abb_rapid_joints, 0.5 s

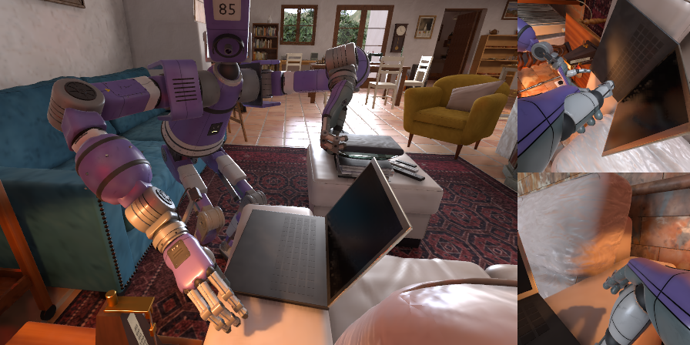R joints -38 114 46 89 145 12 -3, 684 -351 225, 44 47 -77, 89 -38 27, 89, tips 6 -3 124, 21 101 126, 4 101 125, -12 102 121. L joints 138 29 -79 93 80 -59 -78, 682 -9 444, 88 -6 -47, 33 80 51, 0, tips 64 -96 80, 23 -80 105, 5 -84 111, -13 -78 106. Torso joints 155. Camera 981 -541 624, -70 58 -41, 63 77 1
T_ROB_R: MoveAbsJ [-37.8,114.3,45.6,89.0,145.2,12.2,-3.5], vmax, fine, tool0;
T_ROB_R: g_MoveTo 88.9;
T_ROB_R: Set_thumb [6.3,-2.8,123.7];
T_ROB_R: Set_index [21.3,101.0,125.5];
T_ROB_R: Set_middle [3.9,101.2,125.1];
T_ROB_R: Set_ring [-12.2,101.5,121.3];
T_ROB_L: MoveAbsJ [138.3,29.0,-79.4,93.4,79.6,-59.0,-77.5], vmax, fine, tool0;
T_ROB_L: g_MoveTo 0.0;
T_ROB_L: Set_thumb [64.4,-95.5,80.0];
T_ROB_L: Set_index [23.1,-80.5,104.9];
T_ROB_L: Set_middle [5.0,-84.5,110.8];
T_ROB_L: Set_ring [-13.1,-78.3,105.6];
Set_torso [155.0];

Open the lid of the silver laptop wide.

T_ROB_R: MoveAbsJ [-36.2,114.0,44.4,89.8,145.7,12.6,-4.3], vmax, fine, tool0;
T_ROB_R: g_MoveTo 93.0;
T_ROB_R: Set_thumb [15.2,-7.4,124.5];
T_ROB_R: Set_index [21.4,101.1,125.5];
T_ROB_R: Set_middle [3.8,100.7,125.2];
T_ROB_R: Set_ring [-12.2,101.0,121.4];
T_ROB_L: MoveAbsJ [138.7,30.4,-78.8,95.7,80.2,-60.1,-76.5], vmax, fine, tool0;
T_ROB_L: Set_thumb [64.2,-95.9,79.9];
T_ROB_L: Set_index [23.4,-80.1,105.1];
T_ROB_L: Set_middle [5.0,-84.3,110.8];
T_ROB_L: Set_ring [-13.2,-78.8,106.3];
